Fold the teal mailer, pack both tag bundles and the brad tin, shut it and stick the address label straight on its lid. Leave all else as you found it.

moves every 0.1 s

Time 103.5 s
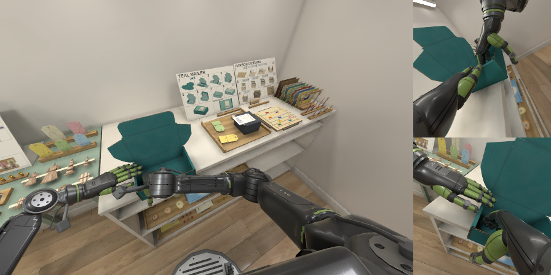C544 R444635311473595485458502591073t515503625i522591626m504592626r488591621l473590609e543606304 L418638314526593525433537436030t555396574i527358598m504345601r482354596l460377585e390608214

R525493512509499492500e512488512 L491472482495498505500i500498498m500499497
R525498512512500491500 L486467475494499506500i500498500m500497496r500499500
R524501513514500490500 L481469470493500508500m500498497
R521502515514500491500 L478474469492500508500i500501502
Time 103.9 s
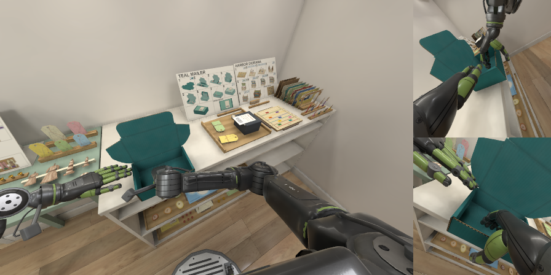C544 R456634318487599502456493590073t515503625i522591626m504592626r488591621l473590609e548602308 L411626303517597517431524432030t555396574i527355595m504347603r482355597l460377585e382597207

R516502522511500493500 L477475468491500508500r500499498
R508502529506500496500 L478476470492500508500
R498501532e498490507 L482480475493500507500m500496495
R490500531e491490506 L487485481495500505500r500499498
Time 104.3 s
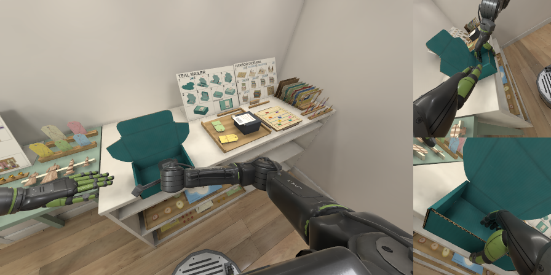C544 R459635330494599512456486589074t515502625i522591626m504592626r488591621l473590609e550599311 L401616291506600507429509430029t555396574i527357597m504348604r482356599l460377585e378585200

R485499530e487491504 L493492489497500503500m500498497
R485499530e486492503 Lm500498497
R486498530e485491503
R487499529e484492503 Lm500497497r500497497
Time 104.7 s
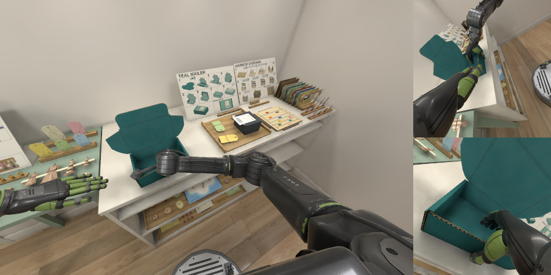C544 R453635343494599512455487589074t515502625i522591626m504592626r488591621l473590609e544595312 L400615288504600504429505430029t555396574i527357597m504348604r483358601l460377585e378584199

R488498527e484492502
R490498522e486493501 Lm500497496r500497496
R494498513 Lm500499499r500498497
Lm500501501r500500499
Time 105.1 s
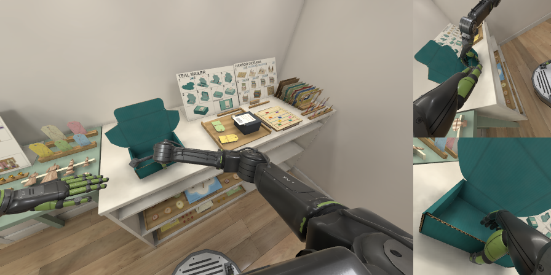C544 R448635352494599512455487589074t515502625i522591626m504592626r488591621l473590609e539592313 L400615288503600504429505430031t555396574i527357597m504345600r483354597l460377585e378584199

Lr500501501
Lm500501500
Lm500501500
hold
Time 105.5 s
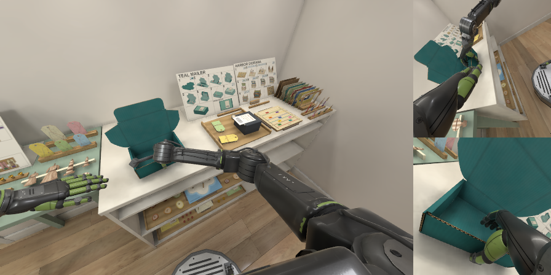C544 R448635353494599512456486589074t515502625i522591626m504592626r488591621l473590609e539592313 L400615288504600504429505430029t555396574i527357597m504347602r483355598l460377585e378584199

L501498498
L502497498
hold
hold
hold
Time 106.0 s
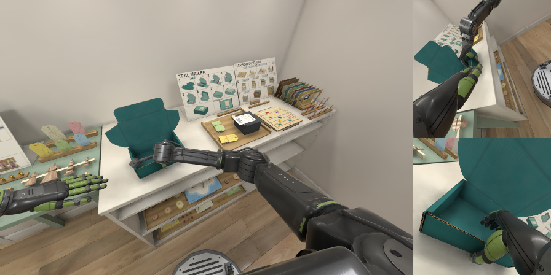C544 R448635352494599512456486589074t515502625i522591626m504592626r488591621l473590609e539592313 L400614288504600504429505430029t555396574i527357597m504347602r483355598l460377585e378585198

R503485496 L502496503498497495500
R505470493 L502493507497493491500
R505456495 L502490510496491488500
R506450497500501500500 L503489512496490487500
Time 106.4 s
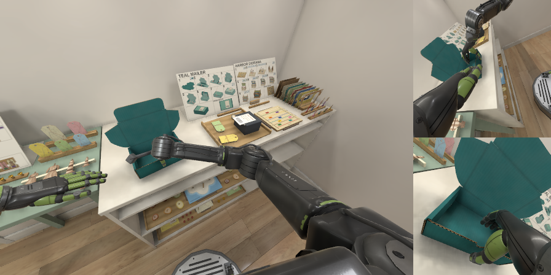C544 R449624351494599513456486588074t515502625i522591626m504592626r488591621l473590609e540589315 L401612290515599501436510424029t555396574i527357597m504347602r483355598l460377585e377583201

R517455497499503500500e508481510 L503489513495489486500
R531466496499506500500e519484510 L503490512495488485500
R544480495498508500500e529495506 L504489512495488486500
R552492493498509499500e535502502 L504489512495489486500
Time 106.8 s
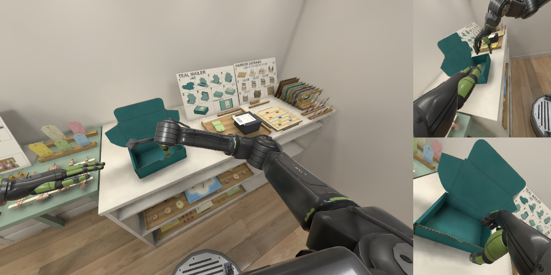C544 R461610349494599512463487592074t515502625i522591626m504592626r488591621l473590609e549583319 L402608296536593498453516413029t555396574i527357597m504347602r483355598l460377585e376582204

R554498493497510499500 L504489512496489486500
R555499493497511500500 L503490512496489486500
R555499492497511500500 L503491511495489486500
R554499492498510499500 L503490511495489485500
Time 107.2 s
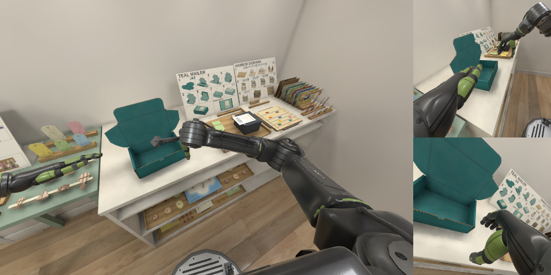C544 R483609346496599509477490597074t515502625i522591626m504592626r488591621l473590609e565586317 L404603301555584499471517406029t555396574i527357597m504347602r483355598l460377585e376583206

R555499493497510499500e540498492 L503490511495488485500
R555499493497511499500 L503490511496488486500
R555498493497511499500 L504490511496489486500
R554498493498510500500 L504490511495489486500
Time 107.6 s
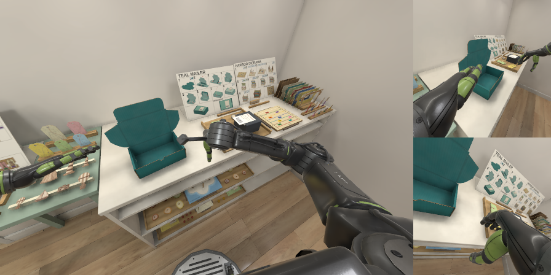C544 R504608344498600507490493599074t515502625i522591626m504592626r488591621l473590609e583585313 L405599306570572504490516402029t555396574i527357597m504347602r483355598l460377585e376585208

R554499493498510500500 L504491511495489486500
R555499493497510499500 L504491511495489486500
R554499493497510499500e542488476 L504491511495489486500
R554498493497510499500e542484473 L504491511495489486500
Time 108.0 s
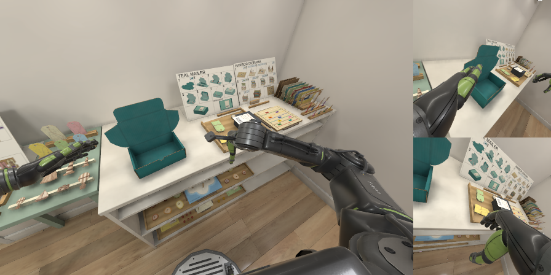C544 R529608341499600504507496600074t515502625i522591626m504592626r488591621l473590609e601582303 L406595312583554513511507401029t555396574i527357597m504347602r483355598l460377585e376587208

R554498493498510500500e540482469 L504492509496490488500
R552498493498510500500e539480467 L503493507497492491500e499497498
R545498494498509500500 L502495503499495495500
R534498496498507499500
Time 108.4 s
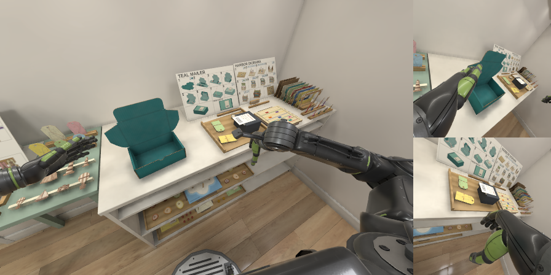C544 R550607339499600501521499598074t515502625i522591626m504592626r488591621l473590609e617574290 L407592316588542521523500403029t555396574i527357597m504347602r483355598l460377585e376586208

R518499497
R506499499500501500500
hold
hold
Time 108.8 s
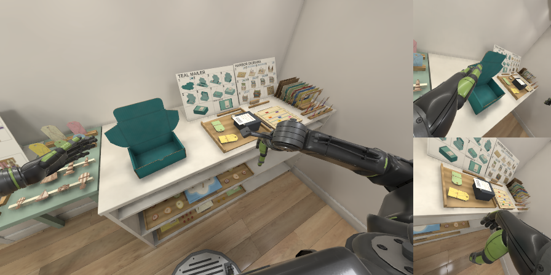C544 R555607338500600500524500597074t515502625i522591626m504592626r488591621l473590609e620572286 L407592316588542521523500403029t555396574i527357597m504347602r483355598l460377585e376586208

B500499501
B502494508
B506485521
B511474536
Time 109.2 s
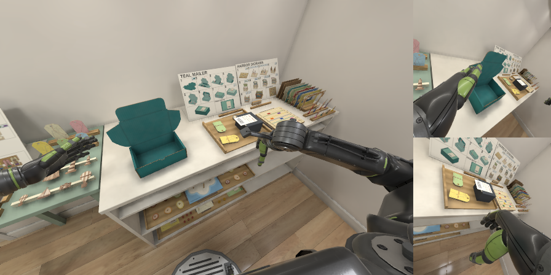C544 R556607338500600500524500597074t515502625i522591626m504592626r488591621l473590609e622572287 L408592316588542521523501403029t555396574i527357597m504347602r483355598l460377585e377586209

B516464550
B519456561
L502500502499500500500 B521451568
B523448573
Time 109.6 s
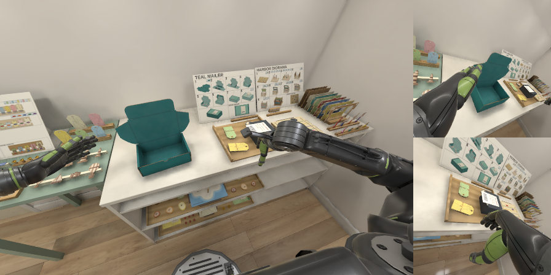C544 R556607338500600500524500597074t515502625i522591626m504592626r488591621l473590609e621571287 L408592316588542521523500403029t555396574i527357597m504347602r483355598l460377585e376586208

B523448573
L499500501 B522450569
B520455563
B517461555
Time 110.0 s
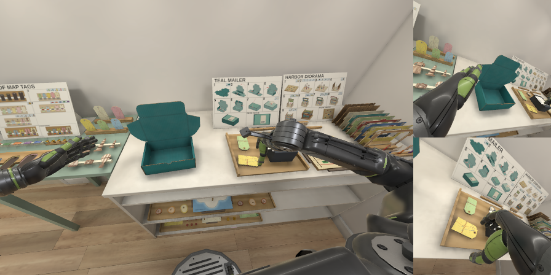C544 R555607338500600500524500597074t515502625i522591626m504592626r488591621l473590609e620572291 L407592316588542521523500403029t555396574i527357597m504347602r483355598l460377585e378586206

B513471542
B508480527
B503491512
hold
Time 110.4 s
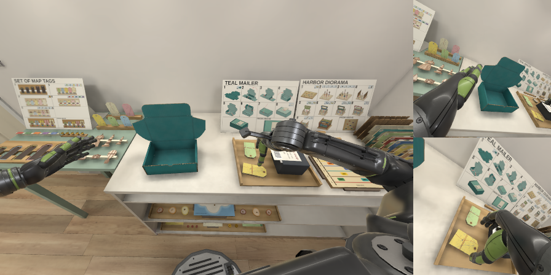C544 R554607337500600500524500597074t515502625i522591626m504592626r488591621l473590609e619572286 L407592315588542521523500403029t555396574i527357597m504347602r483355598l460377585e375586206

hold
hold
hold
hold
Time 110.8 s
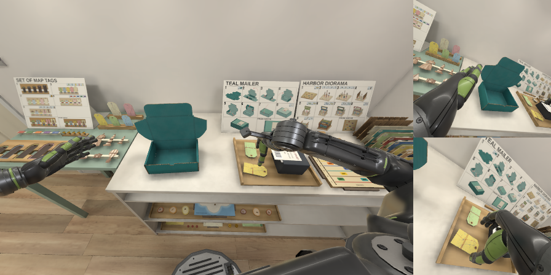C544 R555607338500600500524500597074t515502625i522591626m504592626r488591621l473590609e621572287 L408592316588542521523500403029t555396574i527357597m504347602r483355598l460377585e376586208

hold
hold
hold
hold
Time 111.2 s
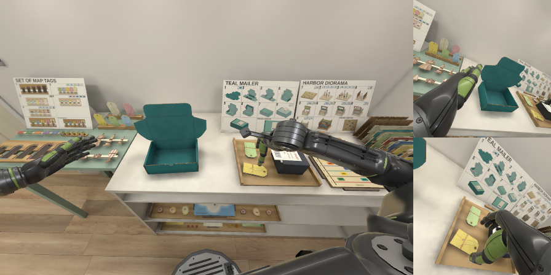C544 R555607338500600500524500597074t515502625i522591626m504592626r488591621l473590609e620572286 L407592316588542521523500403029t555396574i527357597m504347602r483355598l460377585e376586208

Lt509506504i499504505m500501502
Lt523530519i497514515m500511511r501505505l500501501
Lt516559537i496524520m500522517r502513512l503505506
Lt483582544i495530520m500537518r503522517l507511512
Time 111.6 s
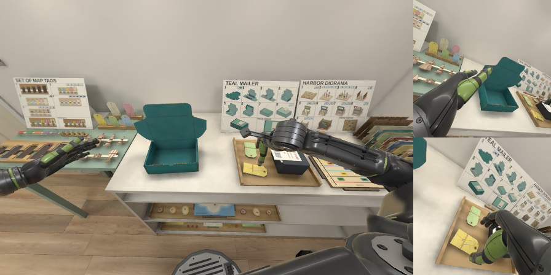C544 R555607338500600500524500597074t515502625i522591626m504592626r488591621l473590609e620572286 L407592316588542521523500403045t576425594i524372612m504359613r484361604l461379587e376586208

Lt445584531i497522512m500534512r503523515l509512512
Lt446557512i499511505r503522511l508512510
Lt470530499m500508502r502516506
Lt488511497l502505503
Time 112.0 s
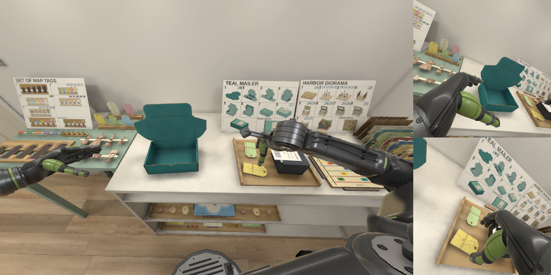C544 R555607338500600500524500597074t515502625i522591626m504592626r488591621l473590609e620572287 L407592316588542521523500403096t521508625i521394624m504393625r487390621l471393601e376586208

R501501500 Lt494504498r500503501
R501510502 Ll501502502
R502522504500499500500 Lt498501500
R501535504500498500500
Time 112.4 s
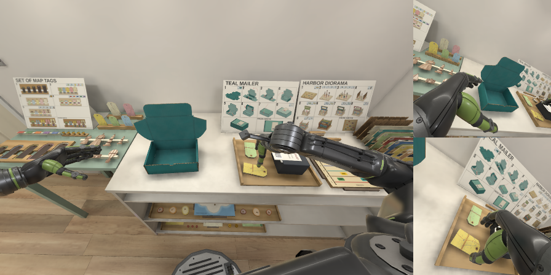C544 R555612339500600500524500597074t515502625i522591626m504592626r488591621l473590609e621573286 L407592316588542521523500403096t516512623i521394624m504393626r487393622l472396603e376586208

R502544503 Ll500499500
R501542501
R501536499
R500529499
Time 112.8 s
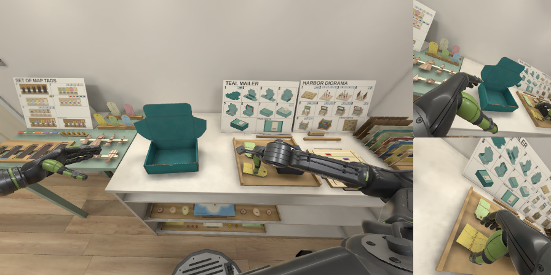C544 R556630340500600500522500597074t515502625i522591626m504592626r488591621l473590609e620578283 L407592316588542521523500403096t515512623i521394624m504393626r487393622l472397603e376586208

R500522499
R500512499
hold
Ri499500499
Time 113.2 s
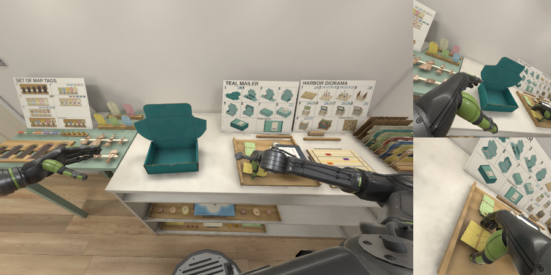C544 R556636341500600501522499597073t515502625i522591626m504591625r488591621l473590609e620581283 L407592316588542521523500403096t515512623i521394624m504393626r487393622l472397603e376586208

Rt500504500i499498499m500495500r500495500l499497500
Rt500511500i500490500m500488500r500488500l499489500
Rt500511500i500487500r500488500
Rt500511500i500488500m500488500r500494500l500494499
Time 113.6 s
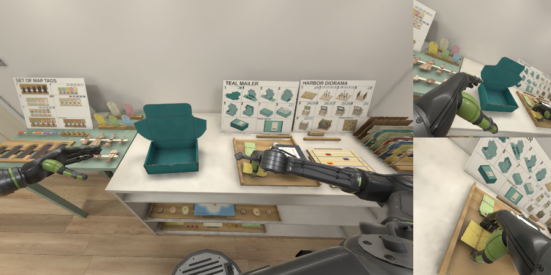C544 R556635341500600501522499597060t515508625i521581626m504584625r488581621l473579610e620581283 L407592316588542521523500403096t515512623i521394624m504393626r487393622l472397603e376586208

Rt500511500i500495500m500495500r500495500
Rt500504500i500499500m500495500l500499500
Ri500497500m499500500r500495500l500497500
Rt501508499i500494499m500499499r500499500
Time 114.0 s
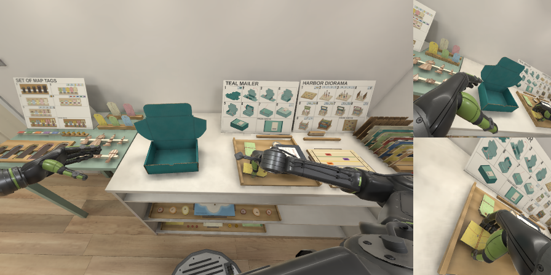C544 R556635341500600501522499597054t515510625i521579626m504579625r487577622l472577609e620581283 L407592316588542521523500403096t515512623i521394624m504393626r487393622l472397603e376586208

Rt501515499i500492499m500498500r500499500
Rm500497500r500499500
Rt501516499i500490499m500495500l500498500
hold
Rt500516498i500490499m500494499l500498500
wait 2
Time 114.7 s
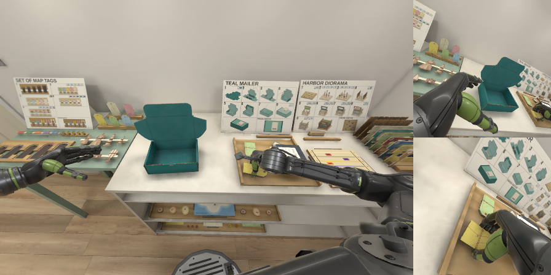C544 R556635341500600501522499597051t515511625i521578625m504577625r487577622l472574609e620581283 L407592316588542521523500403096t515512623i521394624m504393626r487393622l472397603e376586208

R501488498
R501472499
R501456500
R499450500e501483508
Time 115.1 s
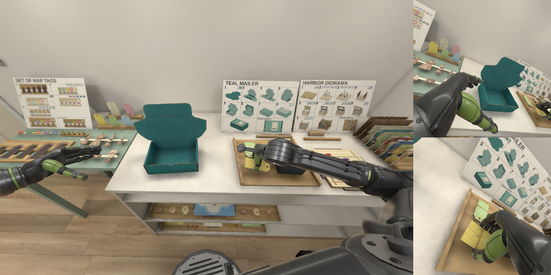C544 R556623340500600500523500597051t515511625i521577626m504577625r487577622l472573609e620577284 L407592316588542521523500403096t515512623i521394624m504393626r487393622l472397603e376586208

R489453504500498500500
R476460509500496500500
R462476514500495499500
R454490518500494499500
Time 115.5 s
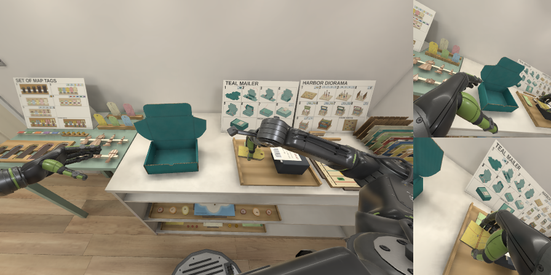C544 R543609345500600500517500599051t515511625i521577626m504577625r487577622l472573609e613578294 L407592316588542521523500403096t515512623i521394624m504393626r487393622l472397603e376586208

R451497519500493500500
R451498519500493500500
R450498518501493500500e456505529
R451498516501494500500
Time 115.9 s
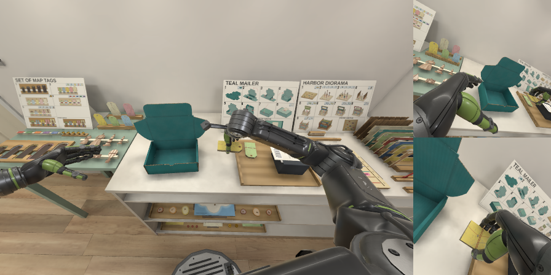C544 R522609353501600500507500600051t515511625i521577626m504577625r487577622l472573609e594583308 L408592316588542521523500403096t515512623i521394624m504393626r487393622l472397603e376586207

R450498512501494501500
R449499507500495501500
R448500503500496501500
R449501500501497500500
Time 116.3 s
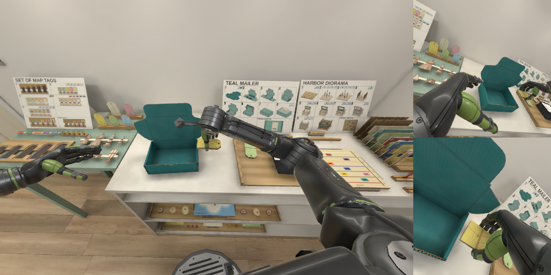C544 R499609356500600499500501600051t515511625i521577626m504577625r487577622l472573609e574584316 L408592316588542521523500403096t515512623i521394624m504393626r487393622l472397603e376586207

R448501498501497500500e454497510
R449501497501497501500
R448501497501497501500t501516498m500496499r500497499
R449503498500497501500
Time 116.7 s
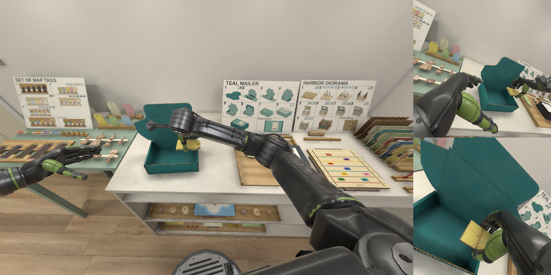C544 R477610355501600500495500600051t515511624i521577626m504577625r487577621l472573609e554583319 L408592316588542521523500403096t515512623i521394624m504393626r487393622l472397603e377586207

R456512498500497501500
R465524498501498500500
R482538499501499500500e486513492
R495546499e498517492
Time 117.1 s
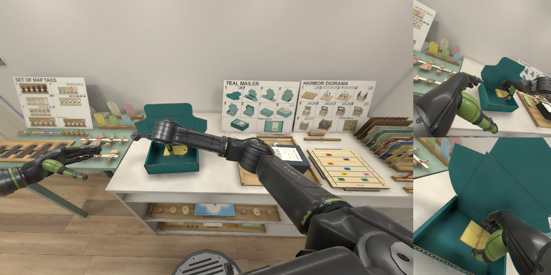C544 R464623355501600500493500600051t515511624i521577626m504577625r487576621l472573609e541585317 L408592316588542521523500403096t515512623i521394624m504393626r487393622l472397603e377586207

R502542499
R503532499
R502524499
R501517499
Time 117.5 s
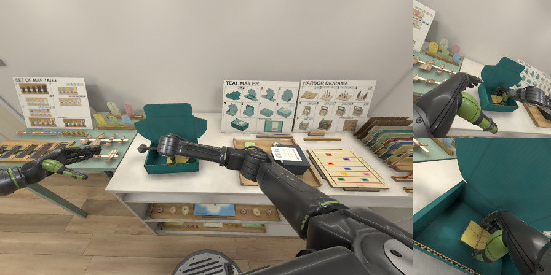C544 R464636355501600500493500600051t515511624i521577626m504577625r487577621l472573609e542592314 L408592316588542521523500403096t515512623i521394624m504393626r487393622l472397603e377586207

R501509499
R501502499
hold
hold
R501499500500500500500
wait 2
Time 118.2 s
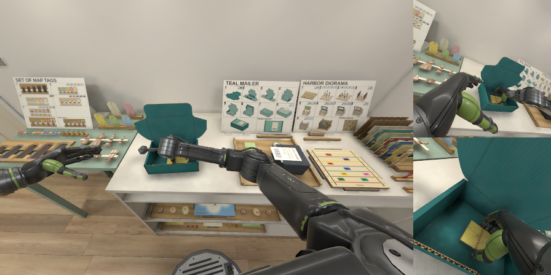C544 R464637355500600500493500600051t515511624i521577625m504577625r487576621l472573609e542593313 L408592316588542521523500403096t515512623i521394624m504393626r487393622l472397603e377586208

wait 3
Rt499516498m500496499r501499500
hold
hold
Rt500508500i500495500m500498500r500499500
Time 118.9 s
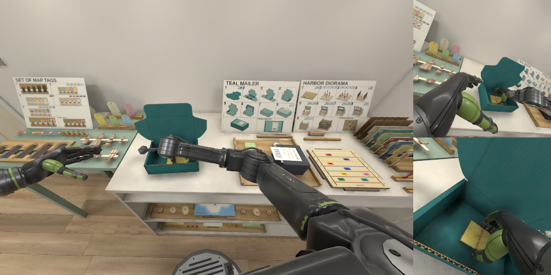C544 R464637355500600500493500600051t514511624i521577626m504577625r488577622l472573609e542593313 L408592316588542521523500403096t515512623i521394624m504393626r487393622l472397603e377586207

Rt501500500i499500500m500499500
Rt501498500i500502500m500502500r500502500l500502500
Rt501497500i500505500m500504500r500504500l500505500
Rt500492500i500512500m500512500r500512500l500513500
Ri500513500m500510500l501513500
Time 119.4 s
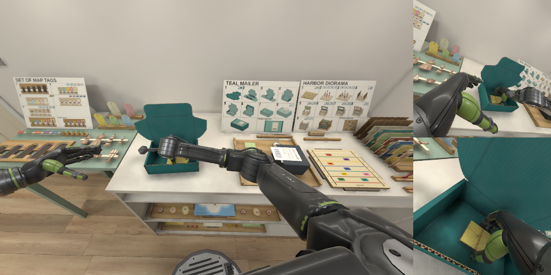C544 R464637355500600500493500600058t515507624i521580626m504581625r488580622l472577610e542593313 L408592316588542521523500403096t515512623i521394624m504393626r487393622l472397603e377586207

Rt500498500i500511499
Ri500502500
R501492499t500502500i500498500l500503499
R501480499t500505500m500499500
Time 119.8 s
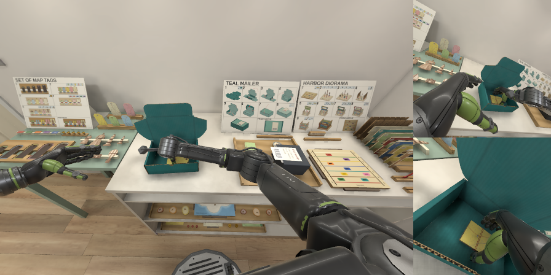C544 R464636355500600500493500600071t515504624i521591626m504589625r488589622l473589609e542593313 L408592316588542521523500403096t515512623i521394624m504393626r487393622l472397603e377586207

R501466499t500510500i500495500m500497500
R501455499t500499500i500499500m500501500
R506450499500499500500t500496500m500501500
R513451499500497500500t500495500e509478511
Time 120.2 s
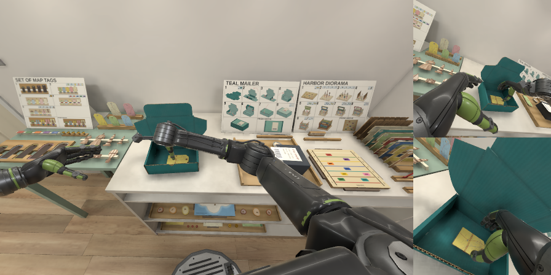C544 R465619355500600501492499600067t515506625i521588626m504589625r488589622l473592608e542586316 L408592316588542521523500403096t515512623i521394624m504393626r487393622l472397603e377586207

R527462500499495500500e524483510
R542480500499492500500e541494506
R552492501500490500500
R555496500500490500500
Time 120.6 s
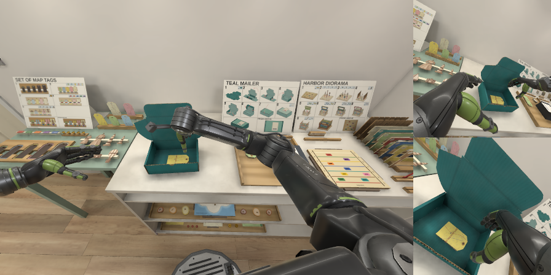C544 R480609355500600500481500598069t515505625i521589625m504589625r488589622l473592608e559583319 L408592316588542521523500403096t515512623i521394624m504393626r487393622l472397603e377586207

R553496500499490500500
R552497500499490500500
R552497501500489500500
R554497502500488500500e555491480
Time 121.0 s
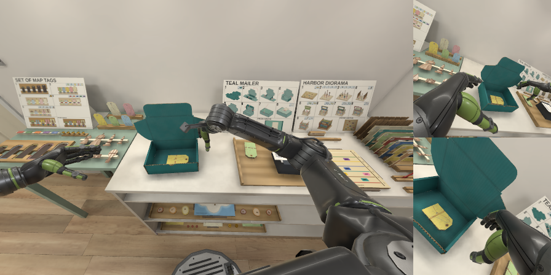C544 R502607356500600501466499594069t515505625i521589625m504589625r488589622l473592608e582583314 L408592316588542521523500403096t515512623i521394624m504393626r487393622l472397603e376586207

R551497503500486500500m500501500r500501500
R545498505500484500500
R538499507499483500500i500501500
R533499508499482500500
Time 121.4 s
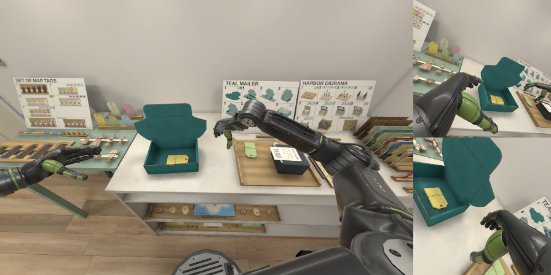C544 R521607358500600500446500584070t515504625i521589625m504590625r488590622l473592608e601579305 L407592316588542521523500403096t515512623i521394624m504393626r487393622l472397603e376586207

R531499508500482500500t500499500
R530500508500482500500
R530499508500482500500
R530499508500481500500
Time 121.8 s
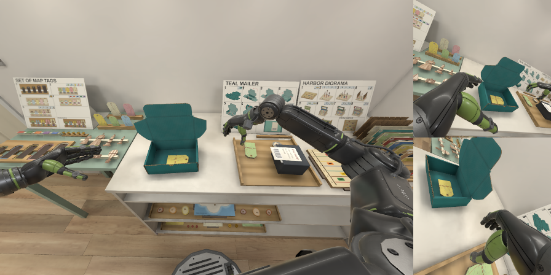C544 R534607362500600500425500567071t515504625i521590626m504590625r488590622l473592608e609576299 L407592316588542521523500403096t515512623i521394624m504393626r487393622l472397603e376586207

R530499508500482500500m500501500r500501500l500501500
R529499508500482500500
R529499507500482500500t500499500i500501500
R529499508500481499500
